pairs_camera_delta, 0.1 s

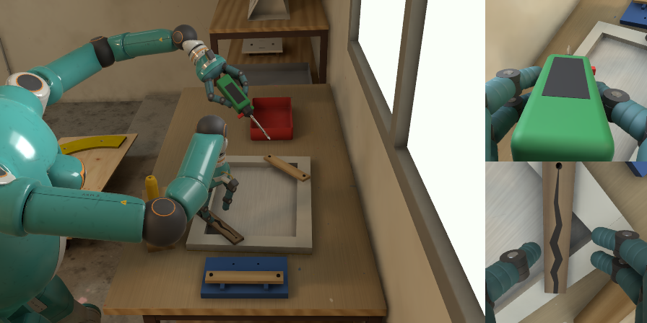R -66 126 1294, 3 85 53, -71 39 -58, 43, tips 0 -31 146, 12 29 147, -12 29 147. L -18 -177 1388, 63 75 -19, -78 60 -18, 35, tips 0 27 144, 12 -26 146, -12 -26 146. Base. Camera 870, -5 -85 -52

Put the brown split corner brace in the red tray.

R: position x=+2 y=+3 z=+20 rotation rx=+0.3 ry=+4.5 rz=+2.2 thumb thumb_x=+0 thumb_y=-1 thumb_z=+0 index index_x=+0 index_y=+0 index_z=+0 middle middle_x=+0 middle_y=+0 middle_z=+0 | L: position x=+0 y=-1 z=+0 grip=-15 thumb thumb_x=+0 thumb_y=-35 thumb_z=-16 index index_x=+0 index_y=+28 index_z=-11 middle middle_x=+0 middle_y=+28 middle_z=-10
